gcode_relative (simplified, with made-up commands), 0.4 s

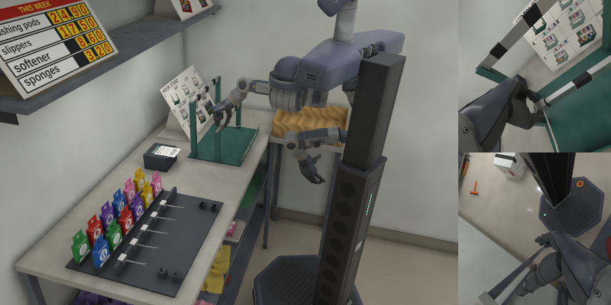R 147 -229 -22, -10 -90 -43, -49 42 -76, 96, tips 15 -12 123, 21 106 124, 4 106 125, -13 107 122, -28 104 102. L 537 32 168, -1 2 -100, -90 -43 0, 9, tips 17 -31 124, 17 -64 126, 7 -45 63, -10 -42 56, -22 -41 51. Base. Camera -536 1167 944, 58 -64 -51, -74 -68 1

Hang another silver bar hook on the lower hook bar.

T2 G91 G1 X0.0 Y0.0 Z0.0 A0.0 B0.0 C0.0 S16.6
T2 M100 (thumb) -1.1 4.5 0.0
T2 M100 (index) -1.0 -3.6 0.0
T2 M100 (middle) 0.0 1.4 8.6
T2 M100 (ring) 0.6 1.2 4.7
T2 M100 (little) 0.4 1.7 6.7
